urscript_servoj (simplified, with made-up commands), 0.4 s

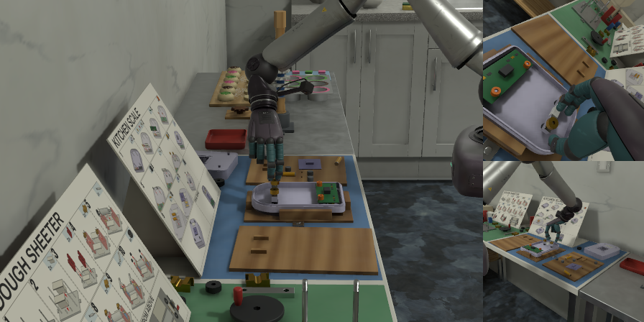R joints 2 47 9 81 -147 -69 55, 534 144 74, 0 3 -100, -39 92 3, 36, tips 15 22 124, 23 72 125, 6 74 125, -10 40 66, -21 39 60. Torso joints 638. Base. Camera 60 1636 641, 33 -89 -33, -94 -34 -2
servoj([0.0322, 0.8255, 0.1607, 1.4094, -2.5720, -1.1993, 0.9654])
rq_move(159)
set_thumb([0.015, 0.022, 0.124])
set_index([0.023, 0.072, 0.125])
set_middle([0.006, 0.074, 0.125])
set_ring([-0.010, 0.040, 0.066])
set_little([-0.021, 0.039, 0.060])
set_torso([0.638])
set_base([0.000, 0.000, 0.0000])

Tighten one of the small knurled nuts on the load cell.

servoj([-0.3528, 1.0192, -0.2264, 1.0374, -2.7674, -1.7564, 0.2332])
rq_move(199)
set_thumb([0.015, 0.034, 0.122])
set_index([0.023, 0.065, 0.124])
set_middle([0.006, 0.066, 0.124])
set_ring([-0.010, 0.040, 0.064])
set_little([-0.021, 0.039, 0.058])
set_torso([0.637])
set_base([0.000, 0.000, 0.0001])
